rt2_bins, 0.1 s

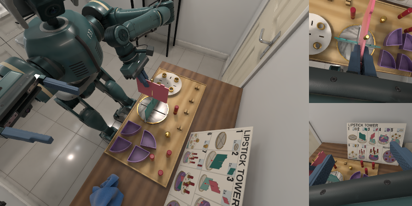R 358 -266 431, 91 29 -29, 33 -94 10, 110. L 404 15 233, 47 0 -88, 0 -100 0, 4. Base. Camera 598 -297 701, -23 45 -86, 89 45 0

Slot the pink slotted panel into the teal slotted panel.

0 128 128 128 128 128 128 0 128 129 127 128 128 128 255 128 128 128
